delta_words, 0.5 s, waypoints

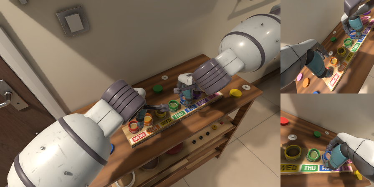R 135 555 471, 0 100 0, -12 0 99, 33, tips 21 31 153, 31 84 155, 5 84 154. L -55 512 366, 0 100 0, 2 0 -100, 56, tips 21 -20 153, 30 -96 155, 6 -96 154. Camera 609, -8 73 68, 99 11 0

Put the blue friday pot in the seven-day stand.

R down 3 open 4t500498499i500502500m500501500 L right 0 tipaway 0 open 1t500501500i500500500m500500500
